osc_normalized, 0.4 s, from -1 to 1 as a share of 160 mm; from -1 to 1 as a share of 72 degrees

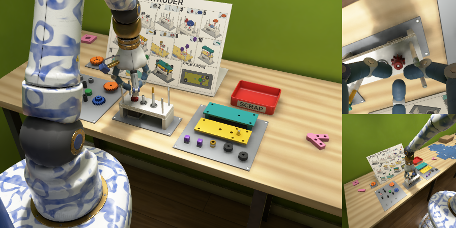R 462 21 92, 1 0 -100, 85 53 1, 16, tips 0 -18 132, 13 8 132, -13 7 132. Base. Camera -343 -363 694, 75 25 -62, 31 -95 -1

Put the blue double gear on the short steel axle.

[0.017, 0.091, 0.267, 0.001, 0.004, 0.042, 0.44, 0.000, -0.038, 0.006, 0.036, 0.021, 0.000, -0.040, 0.022, 0.005, 0.000, 0.000, 0.000]
